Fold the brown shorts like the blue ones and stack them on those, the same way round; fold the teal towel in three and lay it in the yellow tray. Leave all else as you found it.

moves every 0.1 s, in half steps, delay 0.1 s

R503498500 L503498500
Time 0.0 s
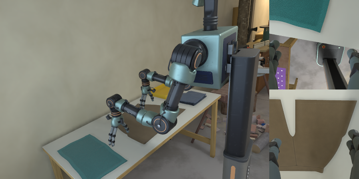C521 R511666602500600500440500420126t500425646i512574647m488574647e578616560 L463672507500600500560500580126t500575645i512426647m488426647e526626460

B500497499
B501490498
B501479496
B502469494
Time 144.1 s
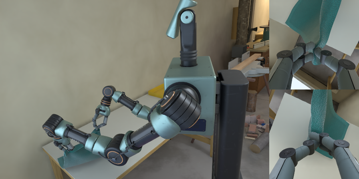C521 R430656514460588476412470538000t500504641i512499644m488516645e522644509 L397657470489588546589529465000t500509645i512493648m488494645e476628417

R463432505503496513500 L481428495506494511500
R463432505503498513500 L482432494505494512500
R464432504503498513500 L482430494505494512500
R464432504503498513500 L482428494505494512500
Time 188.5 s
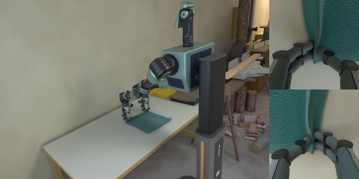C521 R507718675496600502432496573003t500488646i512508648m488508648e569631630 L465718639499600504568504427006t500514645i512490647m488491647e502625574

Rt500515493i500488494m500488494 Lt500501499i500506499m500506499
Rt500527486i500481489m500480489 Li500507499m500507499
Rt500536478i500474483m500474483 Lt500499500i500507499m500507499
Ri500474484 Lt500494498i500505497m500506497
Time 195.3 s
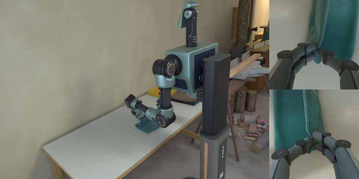C521 R538696643451586483441483579000t500489645i512505647m488504647e619656595 L494696606522586547573517434000t500514645i512496646m488497646e535656521

R481498518 L481498518 B487499500
R481498521 L481498518 B486500500
R480498519 L478498518 B485500500
R480498519 L478498518 B484499499
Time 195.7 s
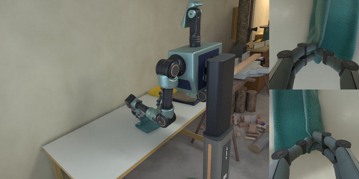C521 R538696644451586483441483579000t500489645i512505647m488504647e619656595 L494696607521586547574518435000t500514645i512496646m488497646e535656521

R478496521 L477498519 B483499499
R479498522 L477498522 B483499500
R479498522 L478496523 B483500500
R477498522 L477498522 B483499500
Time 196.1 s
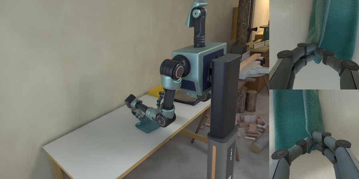C521 R538696643451586483441483579000t500489645i512505647m488504647e620655595 L494696606521586547574518435000t500514645i512496646m488497646e535654520

R475498523 L475498520 B483499499
R476498525 L477498522 B483499499
R478496523 L478498523 B483500500
R479496522 L477498522 B483500500
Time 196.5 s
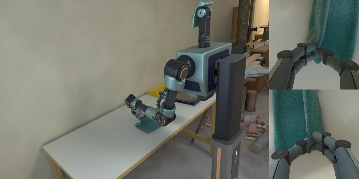C521 R538696644451586483441483579000t500489645i512505647m488504647e620653595 L494696607521586547574518435000t500514645i512496646m488497646e535652520

R478498521 L477496519 B483499500
R478498521 L478496521 B484499499
R479498522 L478498521 B485499500
R481498521 L480498519 B485500500
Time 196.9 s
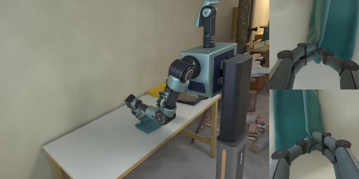C521 R538696643451586483441482579000t500489645i512505647m488504647e621651595 L494696607521586547574518435000t500514645i512496646m488497646e535650520

R483498520 L481498518 B486500500
R483496517 L482496515 B486499499
R484496516 L483496514 B487499499
R486498514 L486498514 B488499500
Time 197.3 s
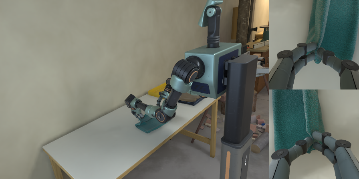C521 R538696643451586483442483579000t500489645i512505647m488504647e621648595 L494696606521586547573518435000t500514645i512496646m488497646e535647519

R487498513501498502500 L486498514 B490500500
R487498513 L486500511 B490500500
R489498512500500500500 L488498510 B491500500
R491496508 L491498508 B493500500
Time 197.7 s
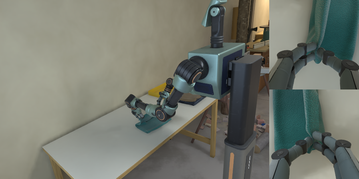C521 R538696643451586483441482579000t500489645i512505647m488504647e621646595 L494697607521586547573518435000t500514645i512496646m488497646e535644519

R494496508 L492496506 B494500500
R495498507 L494498505 B495500500
R497498505 L497498503 B496499500
L498496501
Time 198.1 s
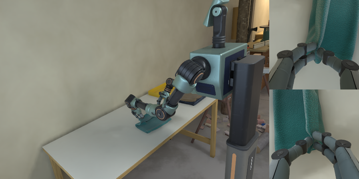C521 R538696643451586483441482579000t500489645i512505647m488504647e621644595 L494697606521586547573518435000t500514645i512496646m488497646e535643519

hold
hold
hold
hold
